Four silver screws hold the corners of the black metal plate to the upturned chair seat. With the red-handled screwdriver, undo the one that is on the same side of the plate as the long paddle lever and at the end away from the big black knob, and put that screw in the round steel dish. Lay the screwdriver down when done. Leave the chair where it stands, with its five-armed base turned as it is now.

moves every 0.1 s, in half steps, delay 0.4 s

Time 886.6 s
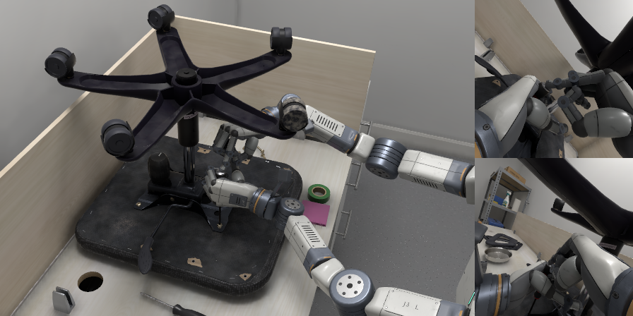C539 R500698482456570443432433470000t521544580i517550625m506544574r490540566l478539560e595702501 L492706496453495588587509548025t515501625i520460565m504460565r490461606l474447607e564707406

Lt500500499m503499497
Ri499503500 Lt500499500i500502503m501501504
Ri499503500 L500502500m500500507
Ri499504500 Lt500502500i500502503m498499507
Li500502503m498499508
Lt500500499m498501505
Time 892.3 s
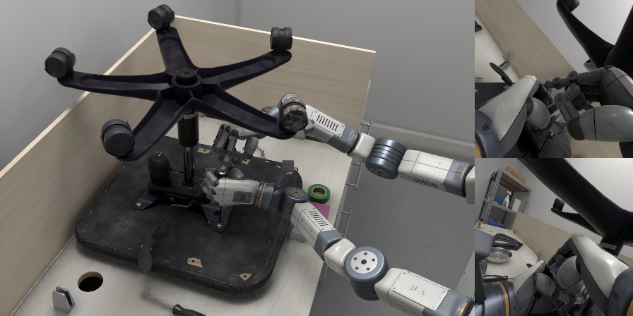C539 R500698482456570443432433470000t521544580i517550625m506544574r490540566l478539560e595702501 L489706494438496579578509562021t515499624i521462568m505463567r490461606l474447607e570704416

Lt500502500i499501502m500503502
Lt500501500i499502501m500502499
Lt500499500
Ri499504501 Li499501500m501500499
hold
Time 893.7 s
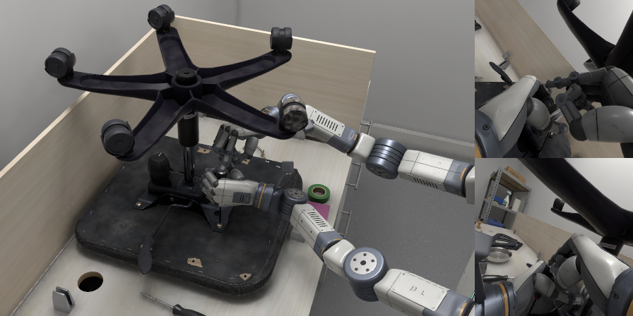C539 R500698482456570443432433470000t521544580i517551625m506544574r490540566l478539560e595702501 L490706495441495580580509559019t515500625i520466574m506465575r490461606l474447607e569705414

Ri499503500 L524500502500558500500t500499500i500501501
L516500500498538501500
L512500501500528502500
L510500500500528500500t500501500e497500487
L506504499499520498500i500500499e496496493
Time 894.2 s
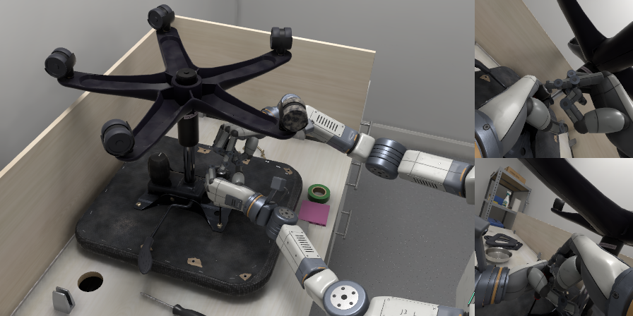C539 R500698482456570443432433470000t521544580i517551625m506544574r490540566l478539560e595702501 L496706497481494598598509519020t515500625i520466574m506465575r490461606l474447607e558707397

L502504499498508500500t500500499i500499499
L500502498500502500500t500499500
Ri500502500 L500500500
Lt500501500
hold
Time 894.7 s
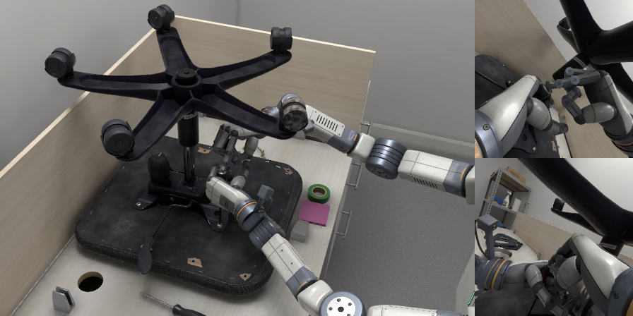C539 R500698482456570443432433470000t521544580i517551625m506544574r490540566l478539560e595702501 L500706497505495600599509496019t515500625i520466574m506465575r490461606l474447607e556707391

Lt500500499
Ri499502500 Lt500499500i500499496m500499495
Lm500500494
Li500499497m500499495
Ri499503500 Lt500501500i500498497m500498496
Lt500501500
Li500498498m499498497
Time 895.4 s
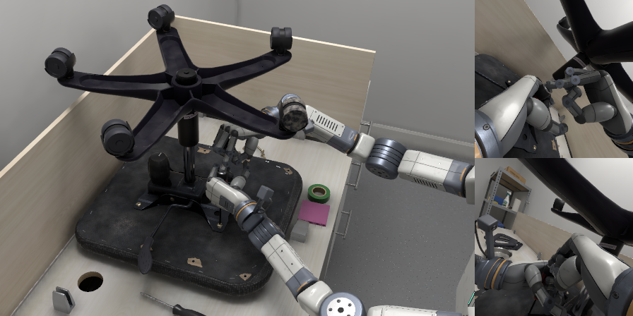C539 R500698482456570443432433470000t521544580i517550625m506544574r490540566l478539560e595702501 L500706497505495600599509495020t515500624i520465572m506465572r490461606l474447607e556707391

Ri499503500 Li500498498m499498497
Ri499503500 Li501497498m499498497
Lt500501500m499497497
Lt500501500i501498498m500497498
Lt500499500i500498497
Lm501497499
Li500498497
L498500500t499502500i500498497m501497499
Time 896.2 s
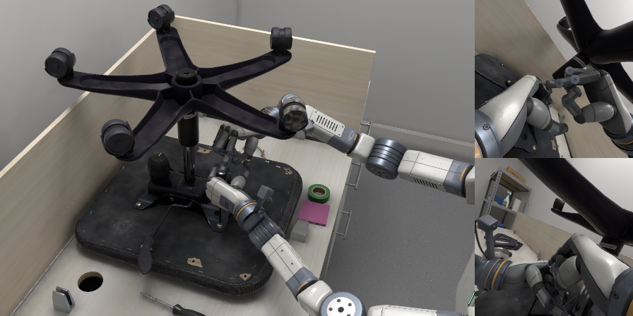C539 R500698482456570443432433470000t521544580i517551625m506544574r490540566l478539560e595702501 L500706497505495600599509495025t515501624i521460566m505462565r490461606l474447607e556707391

L494498499502490500500
L492498500502478500500t499500500i499498497l501501500
Ri500501500 L489500502500472500500e507502514
L484500500500462502500
L476502498500442502500
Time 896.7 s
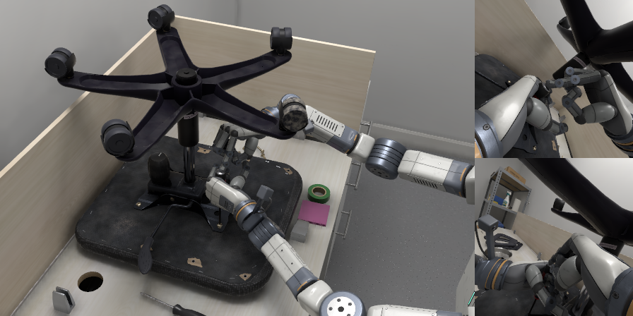C539 R500698482456570443432433470000t521544580i517551625m506544574r490540566l478539560e595702501 L499706497502495600600509499026t515501624i520460565m506461565r490461606l474447607e556707392

L472502495498434500500
L477502492498442500500
Ri499502500 L481504493500452500500
L487502495500466500500
L497502497500484500500
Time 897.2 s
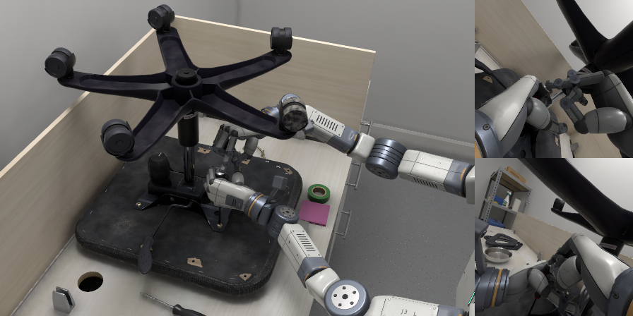C539 R500698482456570443432433470000t521544580i517550625m506544574r490540566l478539560e595702501 L494706496466494594593509535024t514500625i520460565m506461565r490461606l474448607e559708398

L499502498
Lt501500500i501498499m499499499l500499500
Li502497499m498498498
Ri499503500 Lt500503500i500502503m500501506l500498499
Ri499503500 Lt500503500m501500507
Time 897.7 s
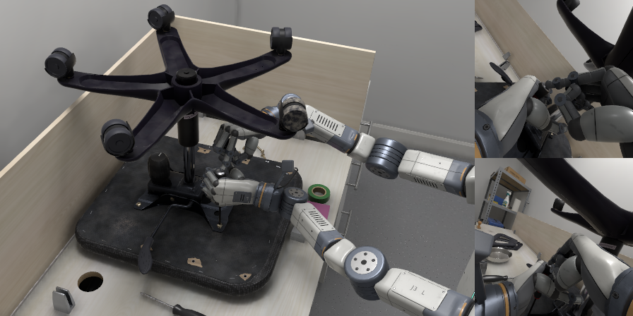C539 R500698482456570443432433470000t521544580i517549625m506544574r490540566l478539560e595702501 L489706494438495578578509562024t514500625i520460565m506461565r490461606l474448607e570704416

Ri499503500 Lt500500499i498502502m502499507
Ri499504500 Lt500498500i498502502m502499507l501501500
Li498502502m501502503l501501501
Lt500502500i498503501m500504501
Li499503501m499504499
Ri499504501 Lt500500499i501503501
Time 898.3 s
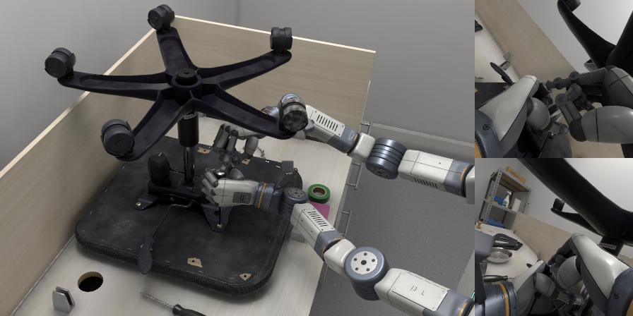C539 R500698482456570443432433470000t521544580i517549625m506544574r490540566l478539560e595702501 L489706494438495578578509562025t515502624i520462568m506461571r490461606l474446606e570704416

Ri499505501 Lt500498500i502502503
Ri499506501 Li502501504
Lt500500501i502500505
Lt500501500i501500505
Lt500499500i500499504
L503500503500508500500t500499500i498499501
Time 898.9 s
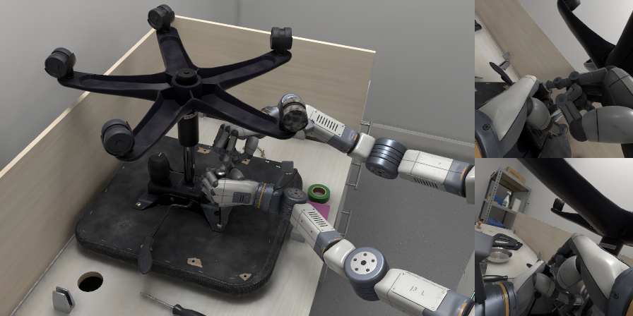C539 R500698482456570443432433470000t521544580i517550625m506544574r490540566l478539560e595702501 L489706494439495579578509562019t515501624i519466572m506465574r490461606l474447607e570704416

L509498506500526500500i498499497
R499502498 L513498505500542500500i497500494e447516421
L523498506500560502500i497501493l500501499e445506406
L529498507500568502500t500501500i498501493
Ri499504500 L522500503500554500500i500502494l501500500
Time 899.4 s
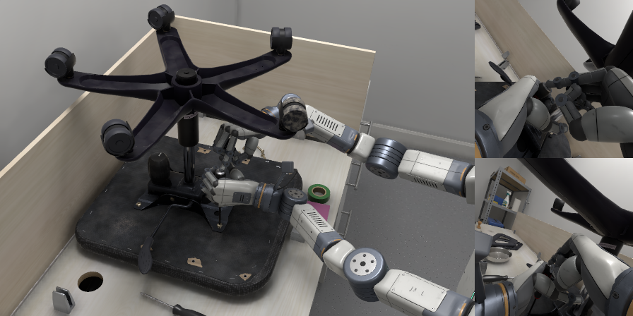C539 R500698482456570443432433470000t521544580i517551625m506544574r490540566l478539560e595702501 L490706495441495580580509560019t515500624i520466578m506465574r490461606l474447607e569705414

L514502501500536498500t500500499i502502498
L510502500500526500500t500499500i503501503
L506502499i503499507
Lt500501500i502498508
L500500500500500500500i501498508
